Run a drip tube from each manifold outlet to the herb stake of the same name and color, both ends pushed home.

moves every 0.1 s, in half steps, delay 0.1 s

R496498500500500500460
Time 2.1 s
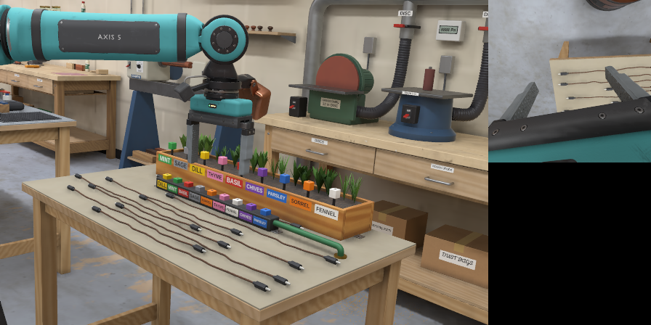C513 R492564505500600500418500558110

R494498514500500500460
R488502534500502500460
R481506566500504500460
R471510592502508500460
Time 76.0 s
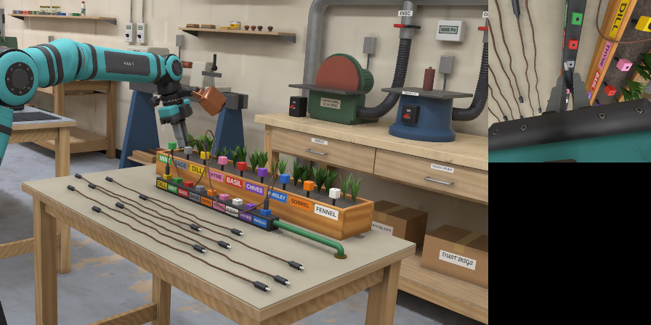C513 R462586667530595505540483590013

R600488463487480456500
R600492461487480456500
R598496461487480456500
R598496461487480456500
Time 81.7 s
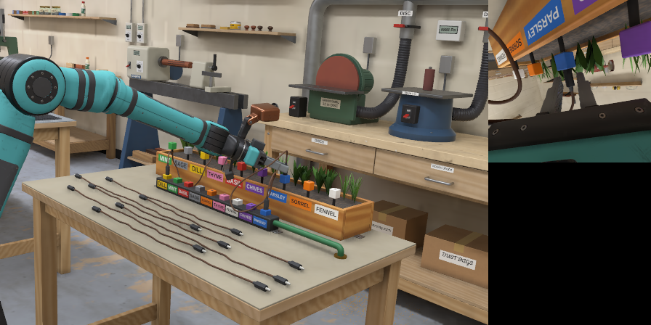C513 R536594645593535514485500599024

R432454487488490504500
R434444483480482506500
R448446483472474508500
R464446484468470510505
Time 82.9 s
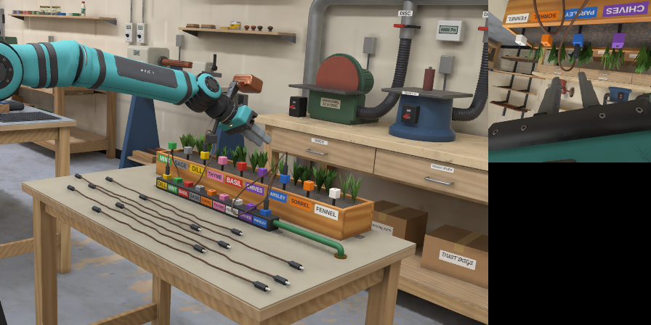C513 R519574635576559528444537574029

R471506456466466512500
R471510456466466512500
R471514456464468512500
R473516456464468512500
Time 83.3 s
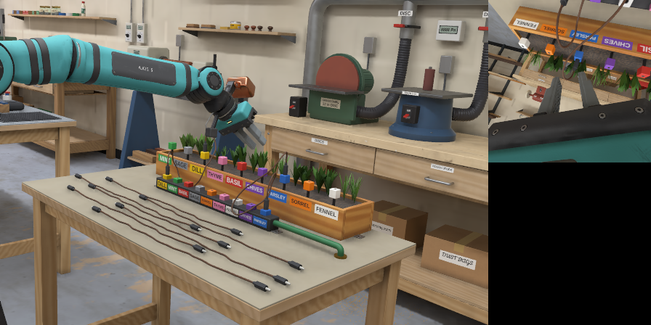C513 R515576628566570529428545553029

R473518456464468512500
R473518456464468512500
R471518456464468512500
R473520458464468512500
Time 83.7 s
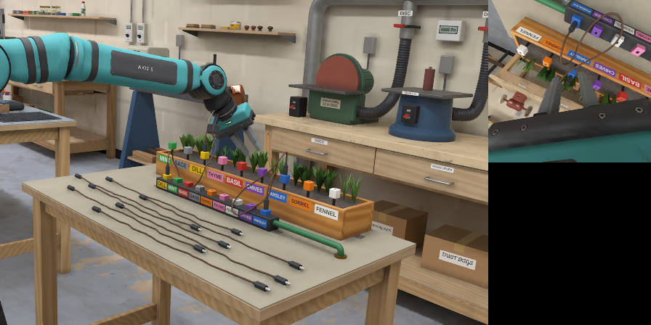C513 R511579621555579525418549529029

R474522460466468512500
R476524460466468512500
R476526462466468514500
R476528462464468512500
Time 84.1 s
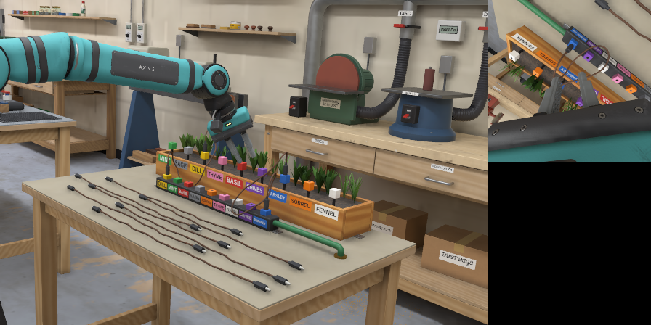C513 R507583614546587518411546504029

R478530464464468512500
R478534466464468512500
R480536470464468512500
R482540474464468512500
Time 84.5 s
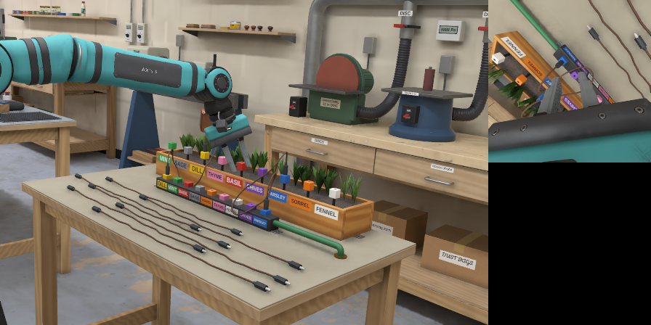C513 R503589608537593507410538478029

R484542476464468512500
R488546480464468512500
R490546484464468512500
R490548488464468512500
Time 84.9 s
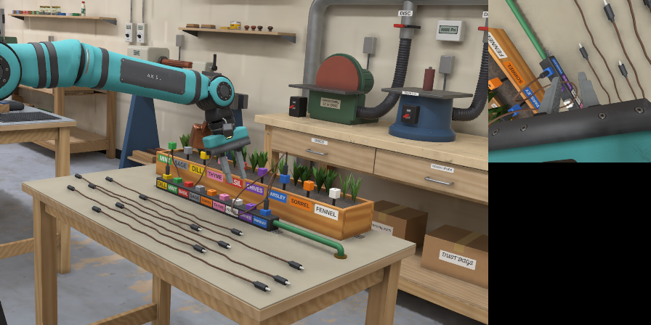C513 R501596605530595494414525455029

R490550488464468512500
R492558488466470512500
R492570488470472510500
R492578490476478508500
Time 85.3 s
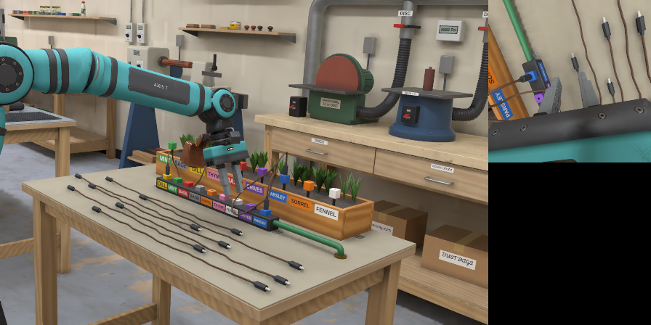C513 R500605603526594480423508436029

R494578494
R496558496
R496534498
hold
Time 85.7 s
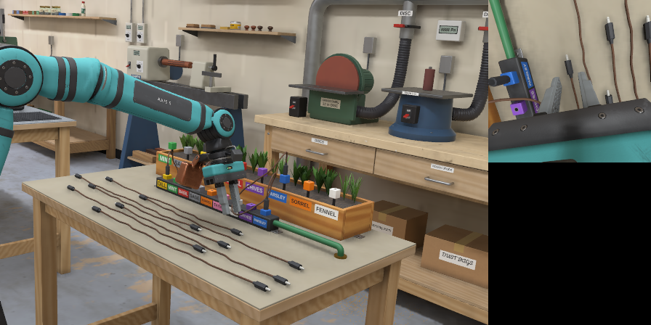C513 R500618602525593474428500430029

hold
hold
R508514492
R516530484
R518546482
